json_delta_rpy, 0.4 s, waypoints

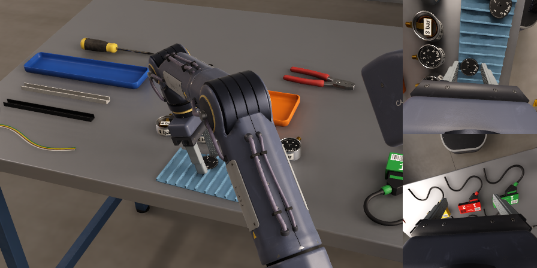R 444 34 192, 0 0 -100, 0 100 0, 110. L 400 601 18, 3 -26 -97, -99 -11 0, 52. Camera -485 -27 892, 65 47 -60, 53 -85 -9

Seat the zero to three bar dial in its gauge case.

{"right": {"rotation": {"roll": 0.1, "pitch": -0.1, "yaw": 0.0}}, "left": {"position": {"x": 2.2, "y": -1.4, "z": 8.6}, "rotation": {"roll": 1.5, "pitch": 0.3, "yaw": 0.0}, "grip": 0.35}}
